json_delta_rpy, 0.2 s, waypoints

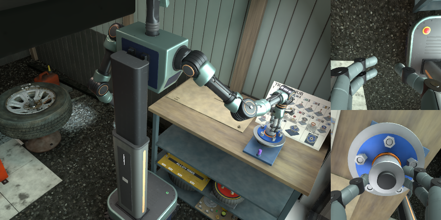R 449 -599 1012, 0 0 -100, -87 -49 0, 53, tips 0 -35 145, 12 35 147, -12 35 147. L 104 329 660, -2 12 -99, -8 -99 -12, 30, tips 0 24 145, 12 -23 147, -12 -23 147. Base. Camera -906 -781 2028, 64 45 -62, 61 -79 6

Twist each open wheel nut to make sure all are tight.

{"right": {"position": {"x": -0.1, "y": -0.5, "z": 0.5}, "rotation": {"roll": 0.0, "pitch": -0.1, "yaw": 0.2}, "grip": 0.52, "thumb": {"thumb_x": 0.0, "thumb_y": -6.0, "thumb_z": 0.3}, "index": {"index_x": 0.0, "index_y": 5.7, "index_z": 0.2}, "middle": {"middle_x": 0.0, "middle_y": 5.8, "middle_z": 0.2}}, "left": {"position": {"x": -0.2, "y": 0.3, "z": -0.3}, "rotation": {"roll": 0.3, "pitch": 0.2, "yaw": -0.3}, "grip": 0.24, "thumb": {"thumb_x": 0.0, "thumb_y": 0.3, "thumb_z": 0.1}, "index": {"index_x": 0.0, "index_y": -0.3, "index_z": 0.1}, "middle": {"middle_x": 0.0, "middle_y": -0.3, "middle_z": 0.1}}, "base": {"forward": 0.0, "left": -0.2, "turn_left": 0.0}}
